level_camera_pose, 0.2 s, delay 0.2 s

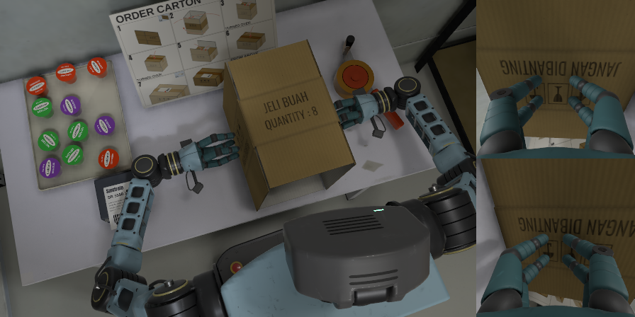R 233 1133 406, -95 13 -30, -12 -99 -4, 20, tips 19 -18 131, 19 18 131, -19 18 131, -19 -18 131. L -17 1101 326, 95 2 31, -2 100 -1, 40, tips 19 28 131, 19 -28 131, -19 -28 131, -19 29 131. Base. Camera 1250, 0 97 26, 100 0 0
R558783351405513470488401496020t500500500i500500500m500500500r500500500 L496775331595502531498600499040t500500500i500500500m500500500r500500500 B500500500

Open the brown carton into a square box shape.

R554776350405501470500400500021m500499500 L496776332595500531500600500040
